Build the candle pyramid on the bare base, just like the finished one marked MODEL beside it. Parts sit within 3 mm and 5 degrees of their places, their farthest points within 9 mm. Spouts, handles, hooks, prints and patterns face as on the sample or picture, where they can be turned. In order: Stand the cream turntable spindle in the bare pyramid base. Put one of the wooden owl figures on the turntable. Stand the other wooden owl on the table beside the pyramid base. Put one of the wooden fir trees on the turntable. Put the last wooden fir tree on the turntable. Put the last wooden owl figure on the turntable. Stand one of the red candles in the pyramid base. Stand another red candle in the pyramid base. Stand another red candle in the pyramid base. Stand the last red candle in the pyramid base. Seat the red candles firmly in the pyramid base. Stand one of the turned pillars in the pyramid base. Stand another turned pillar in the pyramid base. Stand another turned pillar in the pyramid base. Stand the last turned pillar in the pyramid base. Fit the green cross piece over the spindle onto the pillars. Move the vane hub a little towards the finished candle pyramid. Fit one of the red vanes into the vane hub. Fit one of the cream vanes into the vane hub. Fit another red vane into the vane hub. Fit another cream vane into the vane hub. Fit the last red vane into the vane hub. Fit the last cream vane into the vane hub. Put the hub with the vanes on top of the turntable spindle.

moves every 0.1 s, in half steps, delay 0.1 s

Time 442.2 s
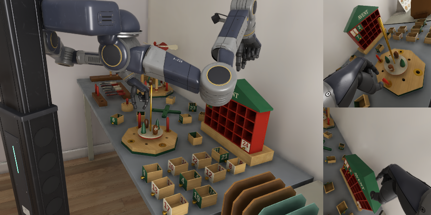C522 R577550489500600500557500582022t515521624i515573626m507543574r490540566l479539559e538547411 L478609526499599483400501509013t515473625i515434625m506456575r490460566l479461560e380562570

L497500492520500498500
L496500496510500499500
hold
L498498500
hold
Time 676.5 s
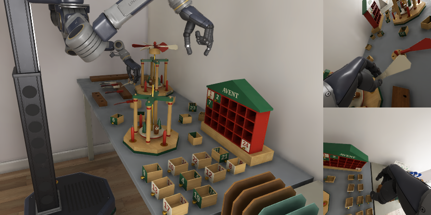C522 R530532457500600500600500493022t515521624i515573626m507543574r490540566l479539559e443527446 L459611642505600500414505551007t515464624i523442625m506442625r490457556l478459551e359565665

L564508425498468500500
L564510425498468498500
L558512422498468498500
L548514421500466500500
L518522425500464502500
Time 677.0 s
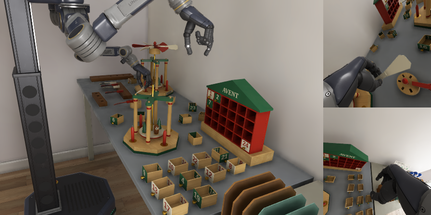C522 R530532457500600500600500493022t515521624i515573626m507543574r490540566l479539559e443527446 L477614621506600499403506524007t515464624i523442625m506442625r490457556l478459551e377573656

L485530433500464502500e509540440
L450532448502470502500e472542444
L429532464504476502500e444540442
L435524479502484502500
L455514486500490502500
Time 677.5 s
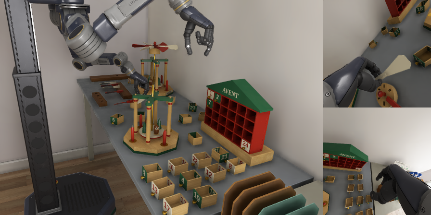C522 R530532457500600500600500493022t515521624i515573626m507543574r490540566l479539559e443527446 L472622604503600502400503495007t515464624i523442625m506442625r490457556l478459551e375584640

L476508496
R500500502
hold
hold
hold
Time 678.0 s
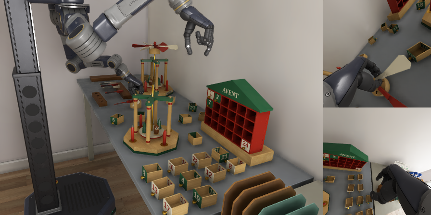C522 R531532457500600500600500493022t515521624i515573626m507543574r490540566l479539559e443527447 L466624602502600502401502490007t515464624i523442625m506442625r490457556l478459551e369586636

hold
hold
L496498502
hold
hold
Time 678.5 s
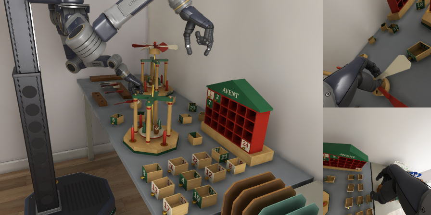C522 R530532457500600500600500493022t515521624i515573626m507543574r490540566l479539559e443527446 L466624602502600502400502490007t515464624i523442625m506442625r490457556l478459551e369586636

hold
L498504500
L498510500502500500500
L498512500
L496512500
L496508502t500487496m500507497
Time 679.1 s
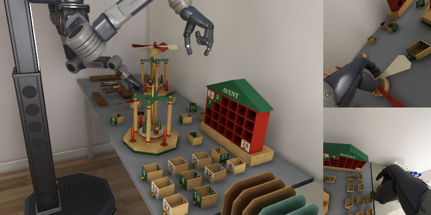C522 R530532457500600500600500493022t515521624i515573626m507543574r490540566l479539559e443527446 L466626602502600503400502490007t515464624i523442625m506442625r490457556l478459551e369586635

hold
hold
hold
L496504502498500498500t501484494i499508497m499508496
L496510504496500498500t502476490i498512495m499512494
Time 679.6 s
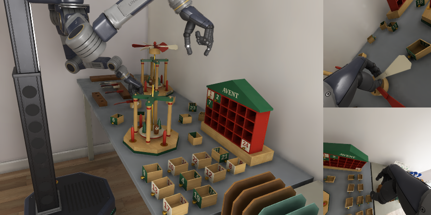C522 R530532457500600500600500493022t515521624i515573626m507543574r490540566l479539559e443527446 L465627602502600502400502490007t515464624i523442625m507442625r490457556l478459551e369586635

L496514506496498500500t502474489i498513494m499513493
L496514506496500500500t502474489i498514495m499514493
L496510504496500500500i498513495m498514493
L496504502
hold
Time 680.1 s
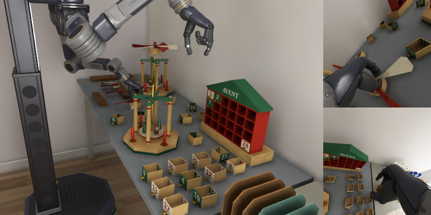C522 R530532457500600500600500493022t515521624i515573626m507543574r490540566l479539559e443527446 L465629603503600499401503490006t514464624i525444625m507443625r490457556l478459551e367586636

hold
L496500502500510500500t504473488
L492498501500520500500
L490498501500528500500
L488498501500534500500
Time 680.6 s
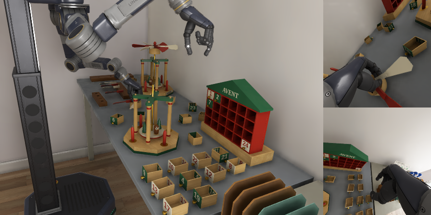C522 R530532457500600500600500493022t515521624i515573626m507543574r490540566l479539559e443527447 L464629603502600499400502500006t514464624i525444625m507443625r490457556l478459551e367584639

L488498503500538500500
L488498503498538500500
L488498503498536500500
L490498505500536500500e525450560
L490500505500538500500e531444561
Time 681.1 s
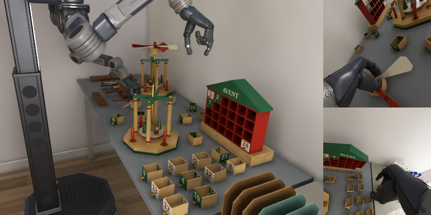C522 R530532457500600500600500493022t515521624i515573626m507543574r490540566l479539559e443527446 L461629604502600498406502534006t515464624i525444625m507443625r490457556l478459551e369575655

L490500505498538500500e534442555
L488500505498538500500e536442547
L487498507500536500500e539442539
L489498507500536500500e538446531
L491500507500536500500
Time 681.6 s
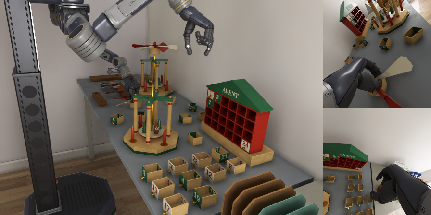C522 R530532457500600500600500493022t515521624i515573626m507543574r490540566l479539559e443527446 L459629605501600498424502565006t515464624i525444625m507443625r490457556l478459551e379560669

L491500507498538500500
L491498507498538500500t505473488
L491498507500538500500
L491498509500538500500
L493498510500538500500
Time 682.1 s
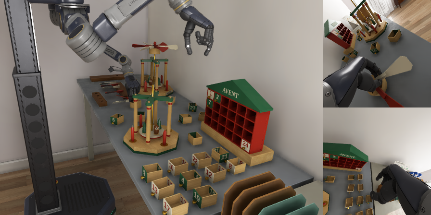C522 R530532457500600500600500493022t515521624i515573626m507543574r490540566l479539559e443527446 L457629607500600498452502587006t515464624i525444625m507443625r490457556l478459551e385553671

L493500510500536500500
L495500510500536500500
L495500510500534500500
L497500508500528500500
L498500506500520500500t503479492i497510496m499510495e522494496
